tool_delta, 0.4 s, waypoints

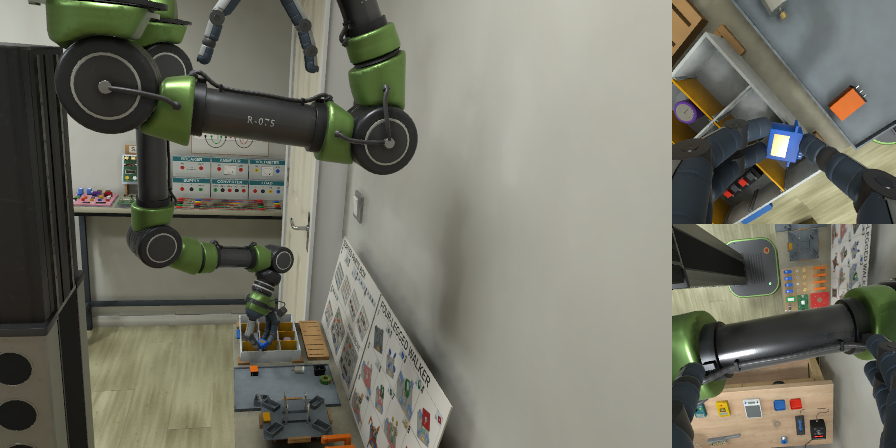R -106 7 772, 0 100 0, 98 0 19, 126, tips 0 -75 146, 12 74 147, -12 74 147. L -146 759 1303, 8 100 6, -58 9 -81, 22, tips 0 20 145, 12 -18 147, -12 -20 147. Base. Camera 1625, 2 30 95, 100 -8 0

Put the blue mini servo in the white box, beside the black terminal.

R500500500 L470500502492493417486t500492497i500506498m500508497 B500500500
